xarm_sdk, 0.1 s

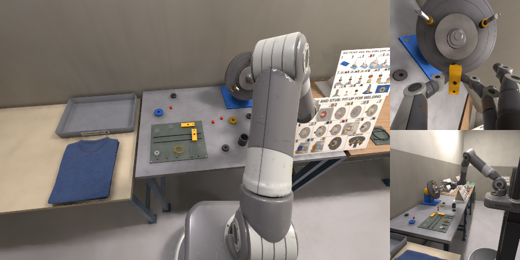R 733 -237 1067, 90 10 -42, 42 -47 78, 21, tips 0 -24 176, 30 94 176, 0 20 177, -30 95 176. Base. Head 0 54. Camera 14 156 1695, 59 0 -81, 0 -100 0
arm.set_servo_cartesian([733.0, -236.9, 1066.6, 118.3, -27.8, 82.6])
arm.set_gripper_position(116)
arm.move_thumb(0.0, -23.7, 175.7)
arm.move_index(30.3, 94.3, 176.3)
arm.move_middle(0.0, 20.3, 177.4)
arm.move_ring(-30.3, 94.6, 176.2)
base.move(0.0, 0.0, 0.0)
head.move(-0.1, 53.9)

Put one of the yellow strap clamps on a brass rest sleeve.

arm.set_servo_cartesian([740.1, -235.0, 1064.5, 117.8, -27.6, 82.5])
arm.set_gripper_position(34)
arm.move_thumb(0.0, -14.9, 172.3)
arm.move_index(30.3, 94.1, 176.4)
arm.move_middle(0.0, 6.5, 172.3)
arm.move_ring(-30.3, 94.5, 176.2)
base.move(-0.1, 0.0, 0.0)
